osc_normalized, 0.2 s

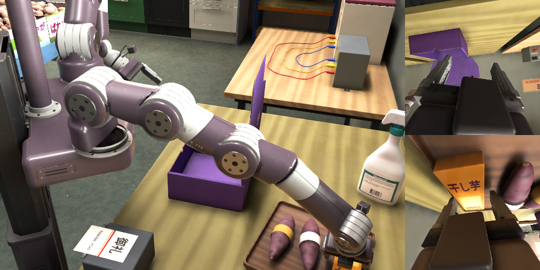R 581 -460 908, 40 30 -86, -69 72 -8, 78. L 293 311 1071, 66 -45 -60, 70 66 27, 94. Base. Camera 3 -943 1659, 31 79 -52, 93 -36 2

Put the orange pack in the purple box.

[0.005, 0.003, -0.021, 0.000, 0.000, 0.000, -0.66, 0.000, 0.000, 0.000, 0.000, 0.000, 0.000, -1.00, 0.000, 0.000, 0.000]
